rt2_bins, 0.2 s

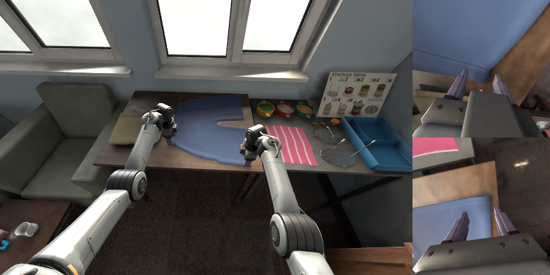R 663 -53 821, 0 0 -100, -97 -26 0, 58. L 665 377 821, -1 1 -100, -97 -26 0, 59. Base. Head 18 52. Camera 231 23 1505, 58 19 -79, 31 -95 0

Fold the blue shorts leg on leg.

0 128 127 120 128 128 128 99 128 128 120 128 128 128 95 128 128 128 128 128
